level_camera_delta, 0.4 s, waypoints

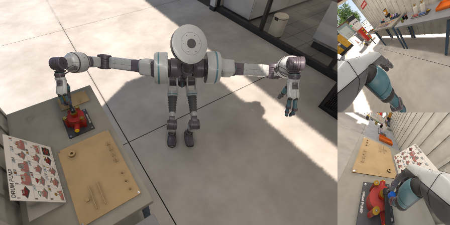R -675 1040 1011, 0 100 -3, 5 -3 -100, 12, tips 21 40 153, 34 76 154, 8 70 153. L 704 971 907, 0 100 0, -2 0 100, 119, tips 21 14 152, 30 -130 154, 6 -130 154. Base. Camera 1230, 0 75 66, 100 0 0

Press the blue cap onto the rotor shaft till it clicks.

R513513472499500500488t501515496i498491498m500494497 L500500500 B500500500
